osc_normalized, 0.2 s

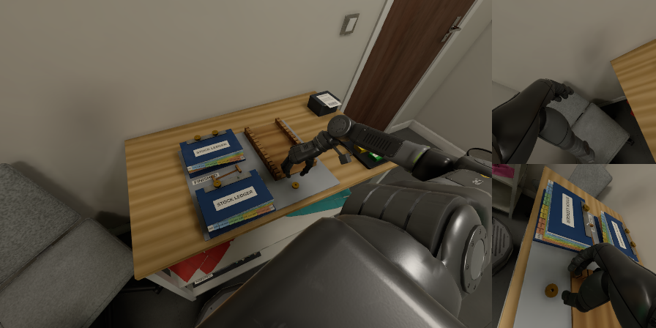R 285 -463 84, -1 4 -100, 60 80 3, 35, tips 15 22 125, 24 71 125, 7 72 125, -10 40 66, -22 39 59. L 524 172 441, 0 0 -100, -100 0 0, 96, tips 15 12 123, 21 -106 124, 4 -106 125, -13 -107 122, -28 -104 102. Base. Head -38 50. Camera 52 -50 663, 50 -39 -77, -62 -79 0

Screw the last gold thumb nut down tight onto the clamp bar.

[-0.073, -0.005, -0.055, -0.027, -0.018, 0.043, 0.27, 0.000, 0.000, 0.000, 0.000, 0.000, 0.000, 0.000, 0.000, 0.000, 0.000, 0.000, 0.000, 0.000, 0.000, 0.000, -0.002, 0.000, 0.001, 0.000, 0.000, 0.000, -1.00, 0.000, 0.000, 0.000, 0.000, 0.000, 0.000, 0.000, 0.000, 0.000, 0.000, 0.000, 0.000, 0.000, 0.000, 0.000, 0.000, 0.000, 0.000, 0.000, 0.000]
